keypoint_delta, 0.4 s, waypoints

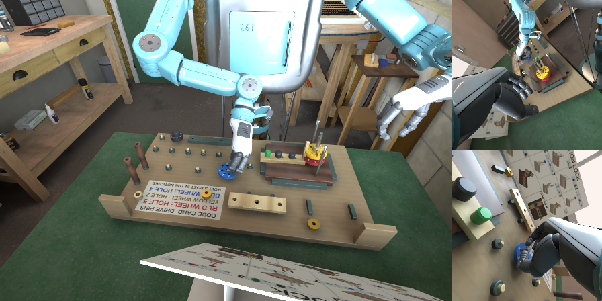R 7 463 442, -33 94 -11, 3 -10 -99, 6, tips 17 31 106, 18 61 108, 7 43 74. L 379 325 417, 1 100 0, 100 -1 7, 28, tips 15 -25 125, 24 -68 126, 6 -68 125. Base. Camera 1306, -2 66 75, 100 3 0

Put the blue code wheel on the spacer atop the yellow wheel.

R498486500503502500503502500t500500500i500501500m500500500 L500500500496500500504500500t500500500i500500500m500500500 B500500500
